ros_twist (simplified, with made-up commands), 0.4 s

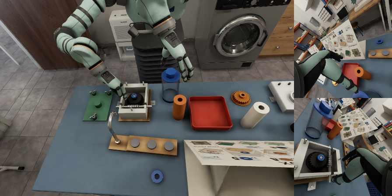R 557 -163 121, 0 0 -100, 65 76 0, 36, tips 13 6 105, 13 73 106, 5 37 62. L 577 51 252, 0 0 -100, -73 -68 0, 81, tips 13 10 103, 18 -89 104, 3 -90 105. Base. Camera 940 7 601, -59 -9 -80, -2 99 -10

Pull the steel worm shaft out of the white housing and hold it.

right_twist: {linear: {x: 0.020, y: 0.104, z: -0.021}, angular: {x: -0.01, y: -0.01, z: 0.62}}
right_gripper: {position: 0.037}
right_thumb: {thumb_x: 0.000, thumb_y: 0.000, thumb_z: 0.000}
right_index: {index_x: 0.000, index_y: 0.000, index_z: 0.000}
right_middle: {middle_x: 0.000, middle_y: 0.000, middle_z: 0.000}
left_twist: {linear: {x: 0.000, y: 0.001, z: 0.000}, angular: {x: 0.00, y: 0.00, z: 0.00}}
left_gripper: {position: 0.081}
left_thumb: {thumb_x: 0.000, thumb_y: 0.000, thumb_z: 0.000}
left_index: {index_x: 0.000, index_y: 0.000, index_z: 0.000}
left_middle: {middle_x: 0.000, middle_y: 0.000, middle_z: 0.000}
cmd_vel: {linear: {x: 0.000, y: 0.000}, angular: {z: 0.000}}
